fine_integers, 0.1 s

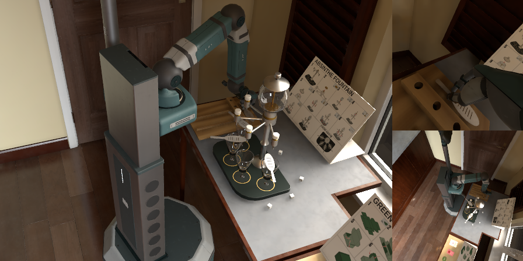R 555 64 23, 1 12 -99, 100 -8 0, 0, tips 22 37 125, 22 57 125, 6 35 76. Base. Camera -677 -1142 1415, 45 58 -67, 81 -59 4
55538,6447,2259,-22407,-20752,-1369,0,2222,3669,12504,2163,5720,12548,567,3464,7572,0,0,0

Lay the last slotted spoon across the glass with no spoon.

55284,5632,2154,-22785,-20202,-1652,0,1922,3469,12504,2173,5738,12549,546,3484,7504,0,0,-1
